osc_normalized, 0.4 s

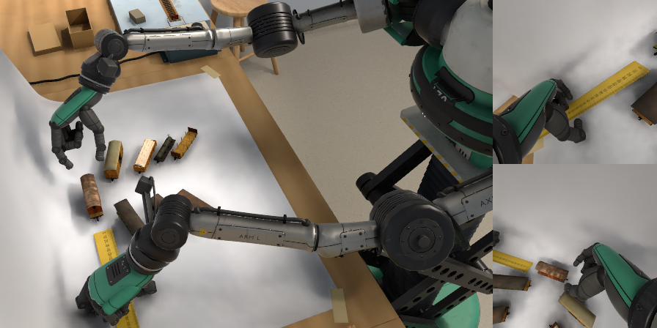R 733 -212 72, -1 44 -90, 100 0 -1, 26, tips 15 18 124, 15 75 125, 6 43 74, -10 40 66, -22 39 60. L 724 67 -4, -1 -3 -100, -100 -3 1, 28, tips 16 -17 107, 16 -76 107, 6 -44 74, -10 -40 66, -21 -39 60. Camera 669 494 723, -25 -65 -72, -94 35 1

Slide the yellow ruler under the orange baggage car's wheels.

[0.000, 0.000, 0.000, 0.000, 0.000, 0.000, 0.46, 0.000, 0.000, 0.000, 0.000, 0.000, 0.000, 0.000, 0.000, 0.000, 0.000, 0.000, 0.000, 0.000, 0.000, 0.000, -0.005, 0.002, -0.015, 0.000, 0.000, 0.000, 0.46, 0.003, -0.019, -0.005, -0.003, 0.018, 0.003, 0.000, 0.000, 0.000, 0.000, 0.000, 0.000, 0.000, 0.000, 0.000]
